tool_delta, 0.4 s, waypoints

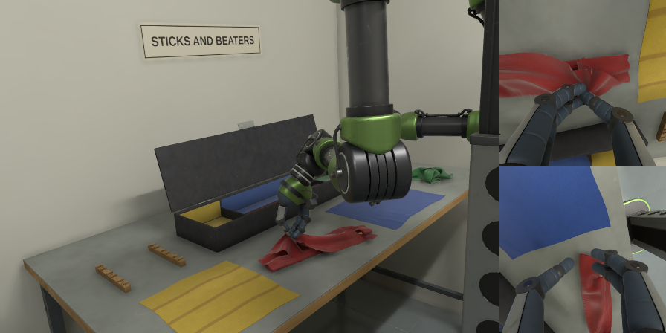R 329 402 1139, 1 100 0, 47 0 -88, 25, tips 0 -21 145, 12 21 147, -12 21 147. L 77 421 975, -12 99 12, -92 -6 -38, 0, tips 0 4 145, 12 -4 147, -12 -5 147. Base. Camera 1295, -2 24 97, 100 8 0

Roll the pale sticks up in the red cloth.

R500500500500500500499t500500500i500500500m500500500 L486499504501502508500t500471480i500524486m500526485 B500500500
